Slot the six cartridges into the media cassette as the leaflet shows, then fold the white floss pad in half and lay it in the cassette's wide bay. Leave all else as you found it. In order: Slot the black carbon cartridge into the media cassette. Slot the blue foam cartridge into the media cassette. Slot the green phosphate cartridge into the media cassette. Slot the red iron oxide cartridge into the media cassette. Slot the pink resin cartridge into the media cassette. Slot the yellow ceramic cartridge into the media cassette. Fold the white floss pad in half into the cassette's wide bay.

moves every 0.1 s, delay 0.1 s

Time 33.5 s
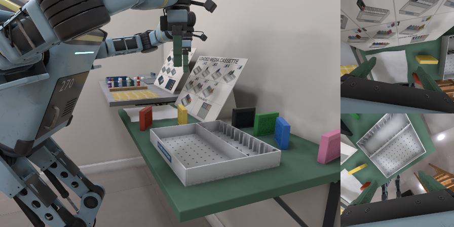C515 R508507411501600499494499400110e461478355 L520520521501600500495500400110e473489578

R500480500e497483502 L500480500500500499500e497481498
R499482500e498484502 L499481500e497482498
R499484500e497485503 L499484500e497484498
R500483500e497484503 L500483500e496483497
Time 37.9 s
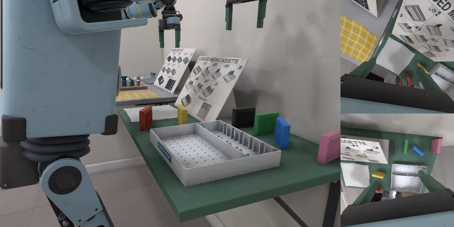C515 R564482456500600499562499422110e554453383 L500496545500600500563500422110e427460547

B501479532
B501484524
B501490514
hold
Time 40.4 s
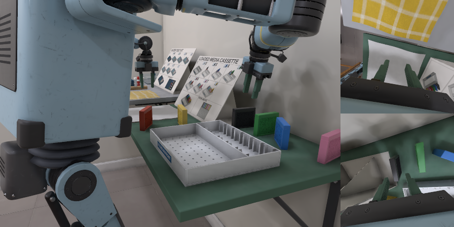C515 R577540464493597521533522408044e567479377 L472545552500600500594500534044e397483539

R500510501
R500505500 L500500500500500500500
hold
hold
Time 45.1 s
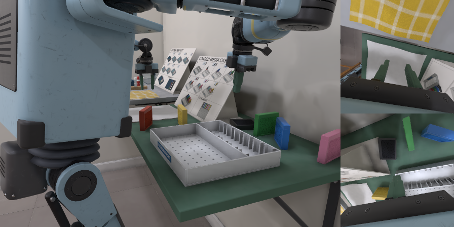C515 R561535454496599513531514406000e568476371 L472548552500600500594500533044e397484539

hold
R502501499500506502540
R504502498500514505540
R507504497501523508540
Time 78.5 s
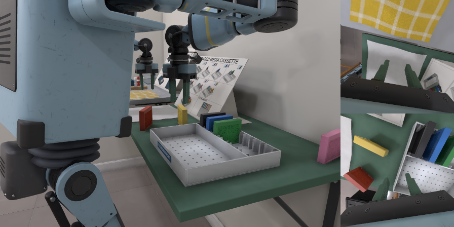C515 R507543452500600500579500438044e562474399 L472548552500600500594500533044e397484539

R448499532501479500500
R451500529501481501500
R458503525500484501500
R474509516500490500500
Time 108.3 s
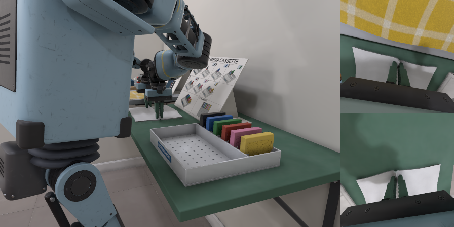C515 R490573503500600500406500467008e521498435 L473572554500600500594500533006e402494536

R501482500 L500482501500500500490
R501467500 L500467501
R500457499 L499456500
R500452499 L499452500
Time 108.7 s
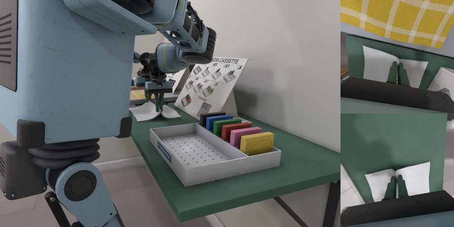C515 R491562503500600501406500467007e524494435 L473561554501600500594499533005e400491537

R500452499 L499452500
R500452500499499500500 L500452500
R501452499 L500451500
R502453496 L502452497
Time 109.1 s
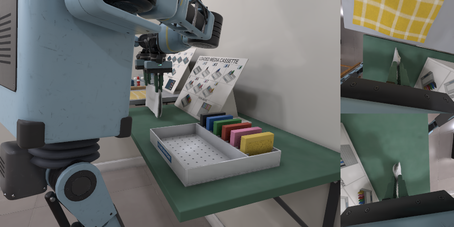C515 R491540503500600500406500467007e529483436 L473540554501600500594499533005e397482540

R506455492 L505455492500499501500
R518465481500497500500 L511465479500497501500
R529476469500494500500 L518476465500494501500
R536489462499492500500 L522488457500492501500
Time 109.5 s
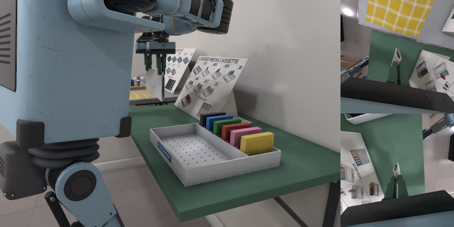C515 R496523497500600501407501464007e535474433 L476522547500600500593500536005e399475541

R538497460499492500500 L524496454500492500500
R537501460499493500500 L524501453499492500500
R537501460499493500500 L525502452499492500500e531501495
R537500459500492500500 L525501452500493500500
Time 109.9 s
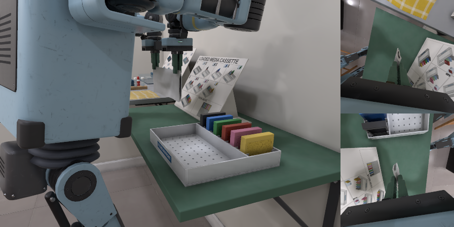C515 R512521479500600500412500453007e552473417 L486520527500600500588500547005e410476540

R537500459500492500500 L525500452500493500500
R537501460499493500500 L525501451500492500500
R537501461499493500500 L525501452500492500500
R537500461499492500500 L525500452499492500500
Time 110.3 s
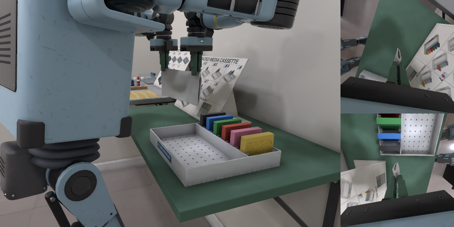C515 R528521461500600501418500443006e563473396 L497520505500600501582500557005e425477536

R536500461500492500500 L525500452499492500500
R536501461500493500500 L525501451500493500500
R536501461499493500500 L525500451500493500500
R535500463499493500500 L524500453500493500500
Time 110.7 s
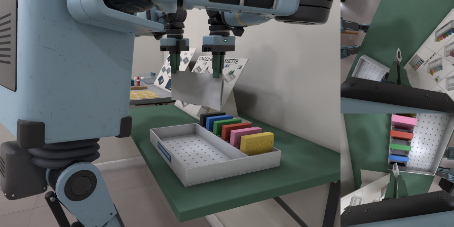C515 R544521443500600501425500434006e568473373 L508520484500600500575500566005e443478527

R532500466500493500500 L522500457500493500500
R524500474500495500500 L517500467499495500500
R516500483499497499500 L511500479499496499500
R508500493 L505501491
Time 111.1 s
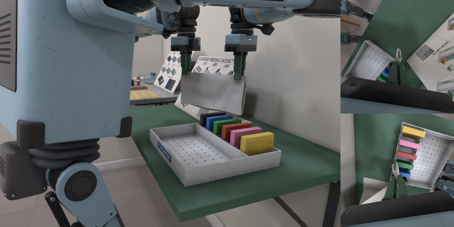C515 R556521429500600500431500428006e567472354 L517520467500600500569500572005e457477515

R502500499 L501501498
R500500500500500500500 L500500500
R500500500
hold
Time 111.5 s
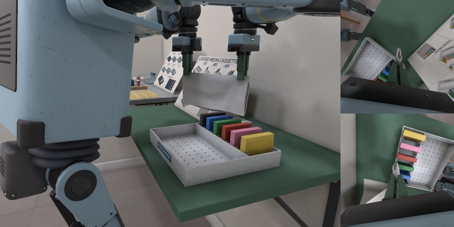C515 R557521428500600500432500427006e567472352 L518520465500600500568500573005e459478513

B500500498
B500503490
B500507476
B499511460
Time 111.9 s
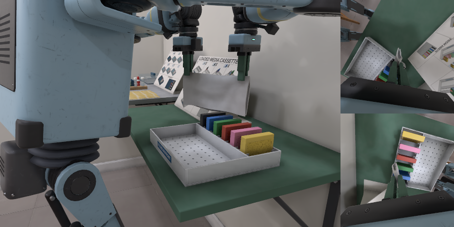C515 R557521426500600500430500429006e566472351 L519520464500600500570500572005e460477513

B499514447
B499516439
B499518433
B500519430
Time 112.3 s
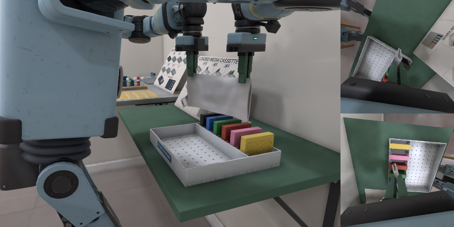C515 R554521411500600500419500441006e551472337 L522520455500600500581500559005e471477513

B500518432
B500517437
B499514446
B499511457
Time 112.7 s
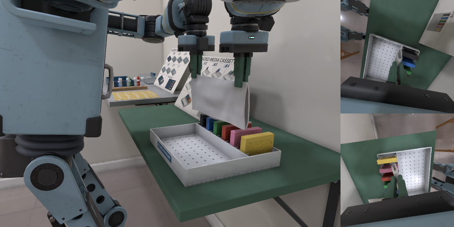C515 R546521393500600500409500459006e528472321 L524520443500600500591500542005e486477510

B500508471
B500504486
hold
hold
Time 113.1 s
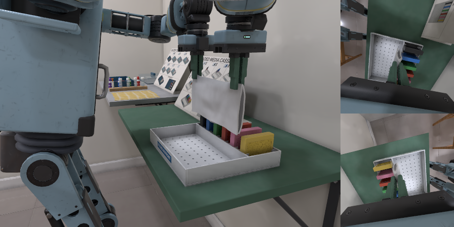C515 R542521388500600500406500466006e516472315 L524520439500600499594500535005e493477508

hold
hold
hold
hold
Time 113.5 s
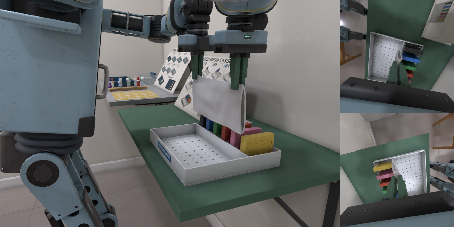C515 R542521387500600500406500466006e517472315 L524520438500600500594500535005e492478508

hold
hold
hold
hold
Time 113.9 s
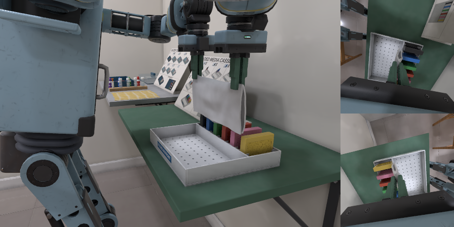C515 R542521387500600500406500466006e517472315 L524520438500600500594500535005e492478508

hold
hold
hold
hold
hold
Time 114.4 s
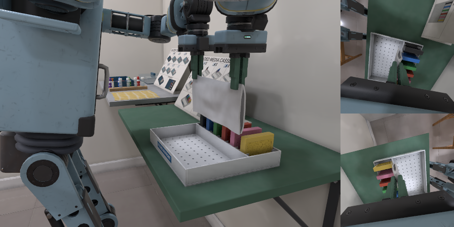C515 R542521387500600500406500466006e516472315 L524520438500600500594500535005e492478508

hold
hold
R500508503500501500500 L502508504500501500500
R500518506500502500500 L503518507500502500500
R500526507500502500500 L503526508500502500500
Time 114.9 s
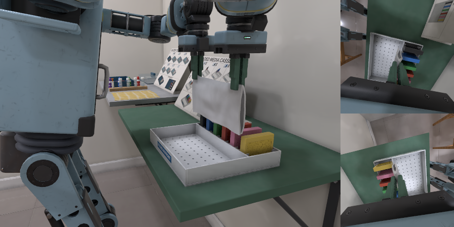C515 R542522388500600500406500466006e517472316 L524522439500600500594500534005e492478508

R500531505500502500500 L503530505500502500500
R499532502 L501532502
R498530500 L499531500
R495528498 L495528498
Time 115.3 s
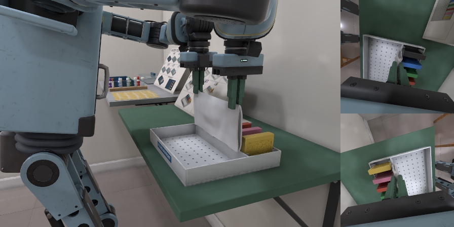C515 R542535390500600500405500469006e517478318 L525534441500600500595501532005e490484510

R491527496 L490527497
R485525494 L485525494
R480523493 L480523493
R479523492 L478522492
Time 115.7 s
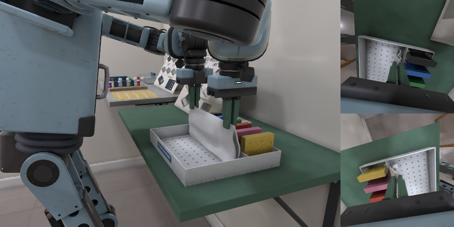C515 R538547388500600500405500468006e515483316 L521547440500600500595500532005e488491510

R479523492 L478523492
R479523492 L478523492
R479522492 L479522492
R480519492 L481518492
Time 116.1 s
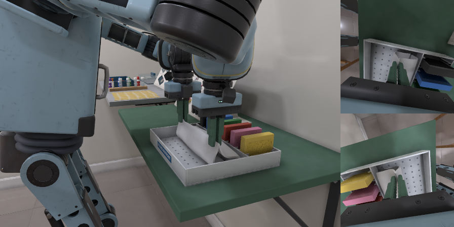C515 R528557385500600500405500468006e511486312 L511557437500600500595500532005e486497509

R482514493e494501494 L482514493
R485509494 L484509494
R488505495 L487505495
R493502497 L492502497
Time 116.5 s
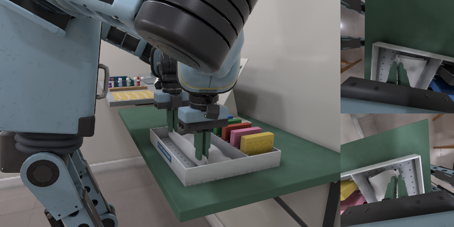C515 R520564382500600500405500468006e508487309 L503563433500600500595500532005e484502508

R497500499
hold
hold
R499501500500500500529 L499500500500500500531
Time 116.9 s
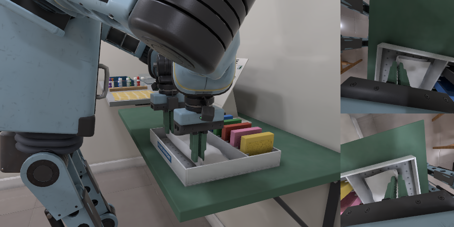C515 R518564381500600500405500468006e507487309 L501564433500600500595500532005e484503507

R498501499 L498501500
R497501499 L497501499
R497500499 L497500499
R498494499 L498493499
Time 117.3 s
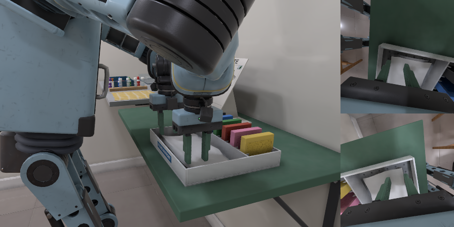C515 R517565381500600500405500468035e506488308 L500564432500600500595500532036e484503507

R499485499 L499485500
R500473500 L500473501
R501464498 L500464502
R506459492 L499460510
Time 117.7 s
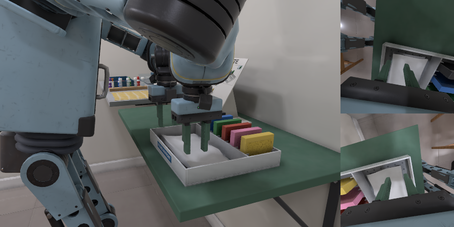C515 R517556381500600500405500468035e506485307 L500555433500600500595500532036e485500508

R510460485 L498461519
R515465479 L498465526
R517472476 L497471530
R514480479 L497480525
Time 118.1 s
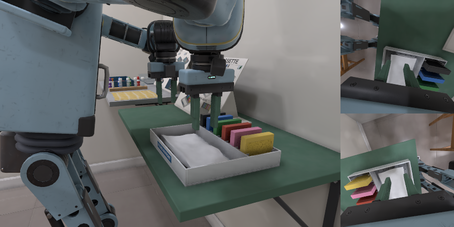C515 R522539373500600500405500468035e502476301 L499539442500600499595500532036e486492516

R510487486 L498488516
R506494493 L500494508
hold
hold
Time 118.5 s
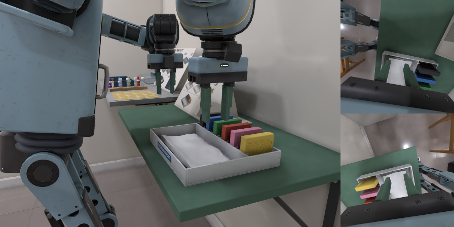C515 R526534368500600500405500468035e497472297 L498534448500600499595500532036e484488523

hold
hold
hold
hold
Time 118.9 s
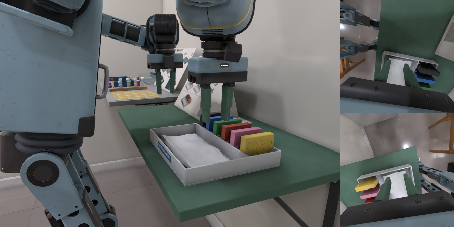C515 R526535368500600500405500468035e497472297 L498534448500600500595500532036e484488523

hold
hold
hold
hold
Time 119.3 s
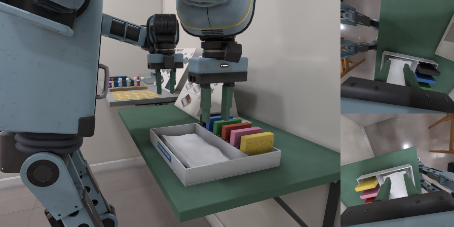C515 R526535368500600500405500468035e497473297 L499534448500600500595500532036e484488523

done
